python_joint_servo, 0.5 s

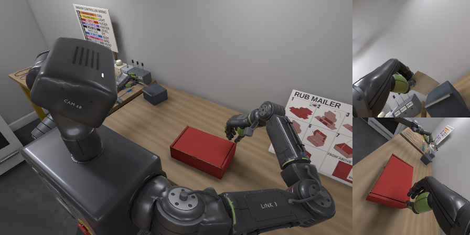R joints 68 42 -64 86 100 -69 -47, 522 -137 152, 4 4 -100, 14 99 5, 11, tips 15 34 124, 21 60 125, 4 60 125, -13 60 121, -28 62 109. L joints 20 34 20 70 108 -33 -85, 621 510 176, 87 -3 -50, -49 12 -86, 0, tips 16 -43 123, 21 -54 125, 4 -52 125, -12 -46 121, -28 -51 110. Torso joints 426. Base. Camera -102 -349 797, 60 49 -64, 59 -80 -6
right.servo_j([1.194, 0.736, -1.121, 1.499, 1.737, -1.203, -0.813])
right.gripper.move(0.011)
right.move_thumb(0.015, 0.034, 0.124)
right.move_index(0.021, 0.060, 0.125)
right.move_middle(0.004, 0.060, 0.125)
right.move_ring(-0.013, 0.060, 0.121)
right.move_little(-0.028, 0.062, 0.109)
left.servo_j([0.348, 0.589, 0.345, 1.219, 1.884, -0.578, -1.482])
left.gripper.move(0.000)
left.move_thumb(0.016, -0.043, 0.123)
left.move_index(0.021, -0.054, 0.125)
left.move_middle(0.004, -0.052, 0.125)
left.move_ring(-0.012, -0.046, 0.121)
left.move_little(-0.028, -0.051, 0.110)
torso.move(0.426)
base.move(0.000, 0.000, 0.000)

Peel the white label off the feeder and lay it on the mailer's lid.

right.servo_j([1.194, 0.735, -1.121, 1.498, 1.737, -1.203, -0.814])
right.move_thumb(0.015, 0.034, 0.125)
right.move_index(0.021, 0.059, 0.126)
right.move_middle(0.004, 0.060, 0.126)
left.servo_j([0.336, 0.603, 0.343, 1.238, 1.886, -0.573, -1.461])
left.move_thumb(0.017, -0.063, 0.114)
left.move_index(0.020, -0.042, 0.119)
left.move_middle(0.005, -0.045, 0.121)
left.move_ring(-0.012, -0.045, 0.121)
left.move_little(-0.028, -0.050, 0.110)
